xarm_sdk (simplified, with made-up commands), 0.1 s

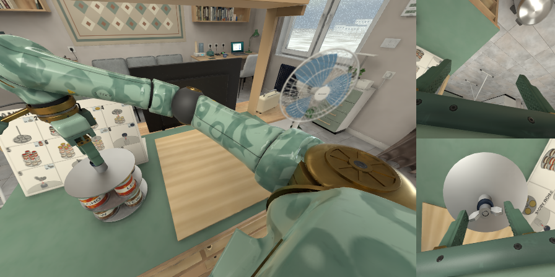R 565 -82 221, 0 0 -100, 100 7 0, 61. L 443 315 309, 43 -1 -90, -1 100 -1, 110. Base. Head -52 39. Camera 161 -67 488, 48 -61 -63, -78 -62 0
right.set_servo_cartesian([564.5, -81.9, 220.6, 179.9, 0.2, 93.7])
right.set_gripper_position(468)
left.set_servo_cartesian([443.4, 315.5, 308.8, -179.4, 25.3, -179.4])
left.set_gripper_position(850)
base.move(0.0, 0.0, 0.0)
head.move(-51.7, 39.0)

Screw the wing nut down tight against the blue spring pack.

right.set_servo_cartesian([564.4, -82.2, 220.8, 179.9, 0.2, 93.8])
right.set_gripper_position(329)
left.set_servo_cartesian([443.3, 315.3, 308.9, -179.4, 25.3, -179.4])
